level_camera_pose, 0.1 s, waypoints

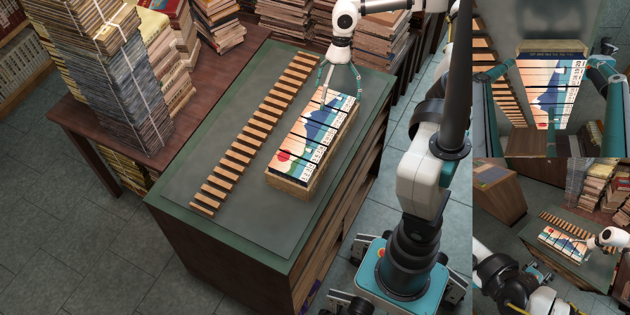R 151 1259 1108, -15 95 -28, 49 -18 -86, 161, tips 0 -91 199, 79 47 199, -68 39 203. Base. Camera 1397, -12 81 57, 99 15 0
R538815527485595472549482414161t500500500i500500500m500500500 B500500500

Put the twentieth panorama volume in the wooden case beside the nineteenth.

R538809527484594471549482415175t500491499i508504498m486508497 B500499500
